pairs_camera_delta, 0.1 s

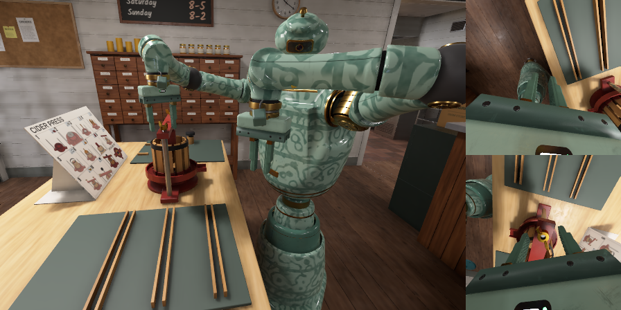R -217 -91 707, 0 94 35, -80 21 -56, 58. L 65 27 534, -2 93 36, -89 -18 42, 22. Base. Camera 442, 2 -93 -36

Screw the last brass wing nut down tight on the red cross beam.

R: position x=+0 y=-5 z=-2 rotation rx=+0.3 ry=-0.1 rz=+0.4 | L: position x=+0 y=+0 z=+0 | base forward=+0 left=+0 turn_left=+0.0
